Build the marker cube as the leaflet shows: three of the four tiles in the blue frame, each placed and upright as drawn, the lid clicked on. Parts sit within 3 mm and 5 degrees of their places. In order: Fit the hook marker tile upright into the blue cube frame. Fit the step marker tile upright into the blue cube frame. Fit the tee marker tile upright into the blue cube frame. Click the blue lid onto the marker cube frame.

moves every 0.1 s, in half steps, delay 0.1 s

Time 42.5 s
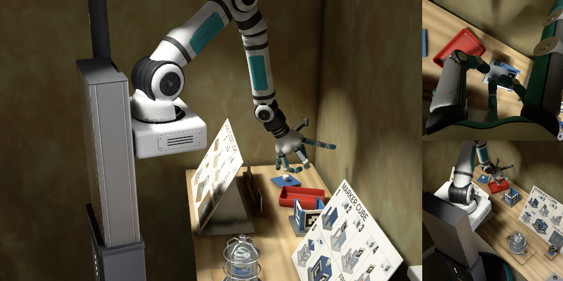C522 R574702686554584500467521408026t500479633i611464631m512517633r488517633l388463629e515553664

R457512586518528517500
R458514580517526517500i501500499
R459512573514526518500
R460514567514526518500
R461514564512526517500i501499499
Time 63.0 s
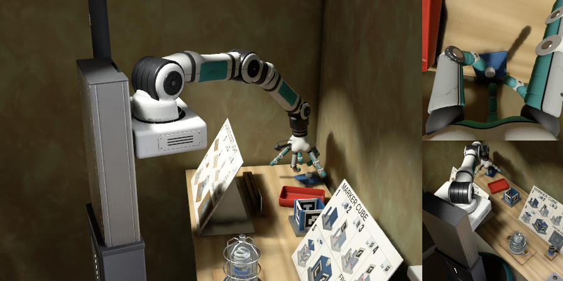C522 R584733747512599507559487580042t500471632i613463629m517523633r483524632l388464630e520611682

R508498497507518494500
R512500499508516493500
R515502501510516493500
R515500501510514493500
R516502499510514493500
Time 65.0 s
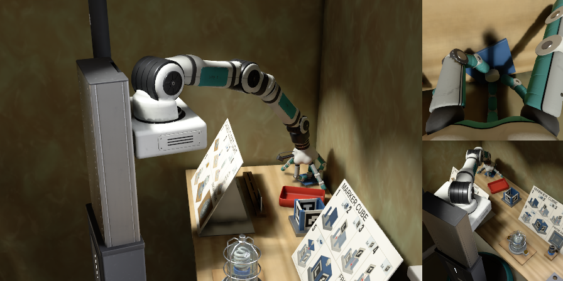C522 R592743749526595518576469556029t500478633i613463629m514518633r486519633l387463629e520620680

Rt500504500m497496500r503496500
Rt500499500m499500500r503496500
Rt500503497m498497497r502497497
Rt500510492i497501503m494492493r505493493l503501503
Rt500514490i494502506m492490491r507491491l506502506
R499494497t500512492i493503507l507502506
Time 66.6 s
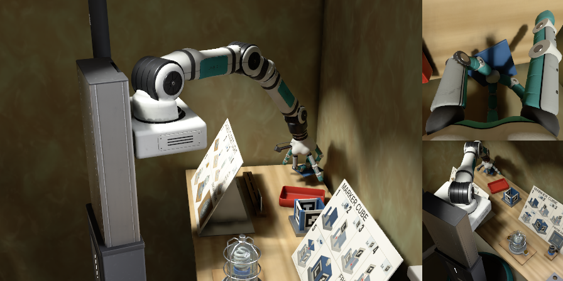C522 R590733749526595518576468556019t500482632i599468641m511514632r490514631l400467640e520606682

R497496496i494502503
R491492500504498500500
R485486504506494501500t500512490i495501503
R479480503509486500500i495501502
R476478495512480499500
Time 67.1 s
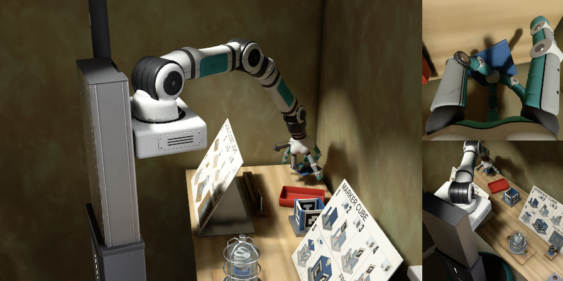C522 R587732750525594521575467558019t500482632i592470644m511514632r490514631l400467640e520603682

R481470474508476497500
R488466450503474495500
R494464429497470492500t500513490r506490493
R498466411492466494500t500514488m492489491r507490492
R503468400489466495500t500515487m491488490r508488491
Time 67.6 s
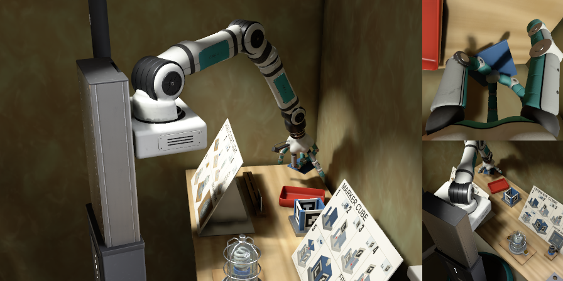C522 R584724738523593530557462573019t500482632i589471645m511514632r490514631l400467640e522587678

R504472393486466496500t500516487
R502476393487466500500m491487490
R498478395488464503500
R496482396488464501500
R494484395490466502500
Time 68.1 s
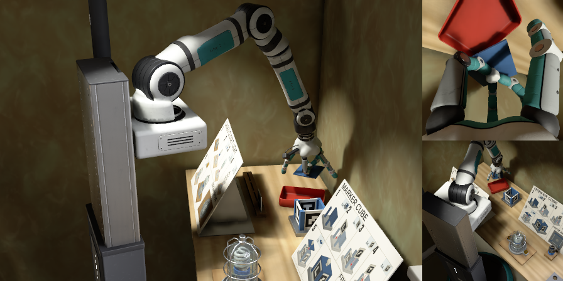C522 R584718711515595526530470591019t500483632i589471645m511514632r490514632l400467640e527573665

R491486396491466505500
R491486396493464506500
R489490397496464505500
R486492398496466505500
R481496398497466505500
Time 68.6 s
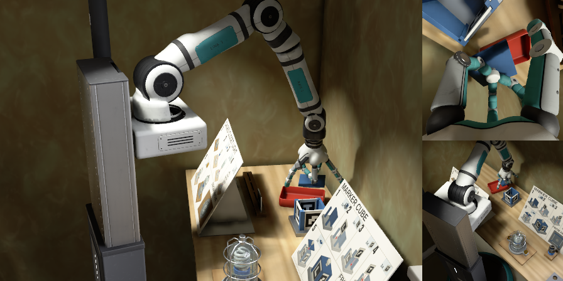C522 R582715686505597524503476597019t500483632i589471645m511514632r490514632l400467640e532566650

R482498401500466504500
R482502412500470504500
R483508428498476504500
R489516453499486502500
R494522480500494500500
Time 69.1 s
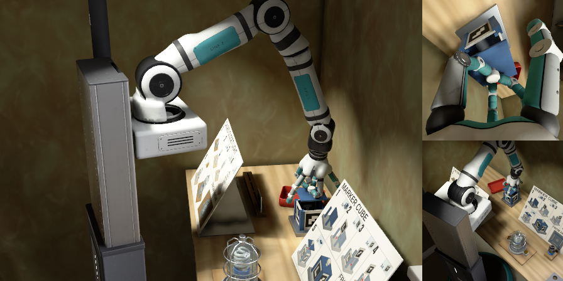C522 R577716661494597523475476594019t500483632i589471645m511514632r490514632l400467640e535564637

R498516495
hold
hold
hold
hold
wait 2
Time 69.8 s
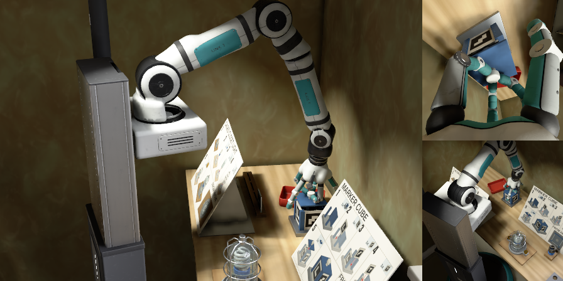C522 R577719660494597523474476594019t500483632i589471645m511514632r490514632l400467640e537566635

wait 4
R498502499
R500504500
R500506500499500502500
R500504500
R498504499
R498504499
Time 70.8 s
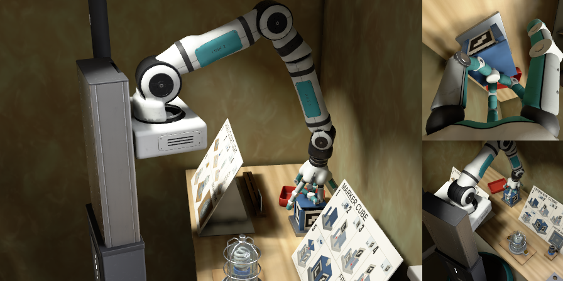C522 R577720660493597522474477594019t500483632i589471645m511514632r490514632l400467640e538568636

R498504499
R499504497
R499506497
R498508499
R498508499
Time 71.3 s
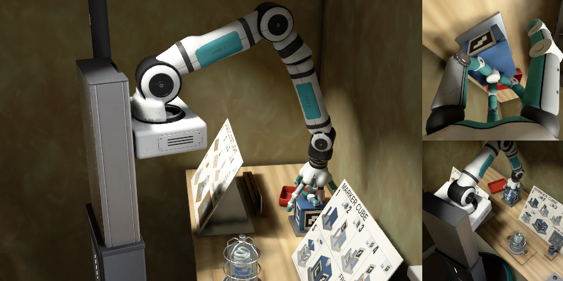C522 R577722660493597522474477594019t500483632i589471645m511514632r490514632l400467640e538569636

R498508499
R499508497
R499512497
R499514497
R498514499
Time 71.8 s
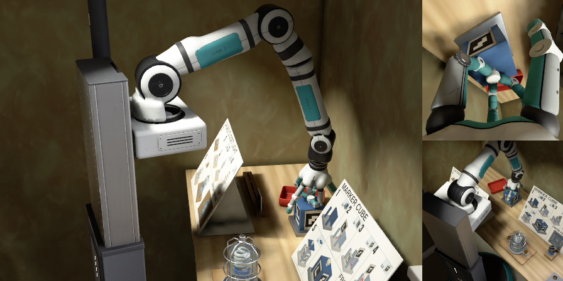C522 R577724660494597523474476594019t500483631i589471645m511514632r490514631l400467640e539571636

R498514499
R498512499t500515489m490487490r508488490
R498508499
R498504499
R498500499
R498498499
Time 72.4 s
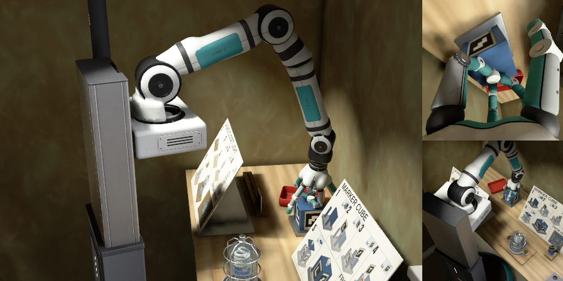C522 R577724660493597523474476594019t500483631i589471645m511515631r490514631l400467640e539571636

R498494499
R498492499
hold
hold
R498498499
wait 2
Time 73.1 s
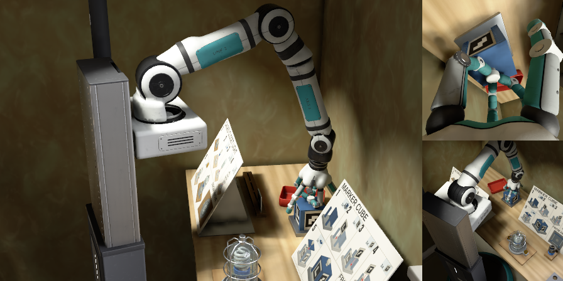C522 R577723660493597522474477594019t500483632i589471645m511514632r490514631l400467640e539570636

hold
Rt500516487m491488489
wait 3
Rt500514488m492489490r508490491
Rt500507495m496494496r504495496
Rt500499500m500499500r500499500
Rm500501500r499500500
Rm500501500r500501500
Rt500500499r500501499
Rt500499499i502500499m501502499r499502499l499500499
Rt500495500i506498497m504505500r497505500l497499498
Rt500493500i514496492m505507500r496506501l492498494
Ri516495490m503504500r497504501l492497493
Rt500499500i515495490m500501500r499501500l494498495
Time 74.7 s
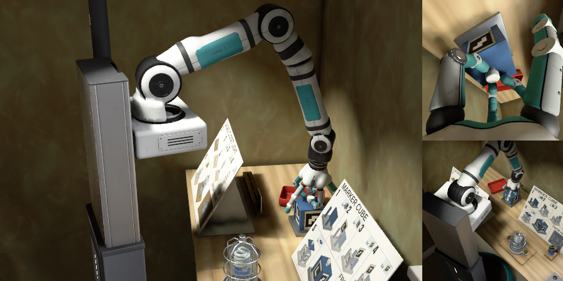C522 R577723660493597522474477594034t500474632i598468640m515520632r485520632l395466636e539570636

R499488497t500498500i511496492m501502500r498502500l496499497
R499470497t500495500i507498494m503505500r496505500
R499458497499510502500t500491504m506508504r494508504l496499496
R500456496499522506500t500490508i501500499m507509509r494509509l496499496
R501464494498538508500t500491509m505506508
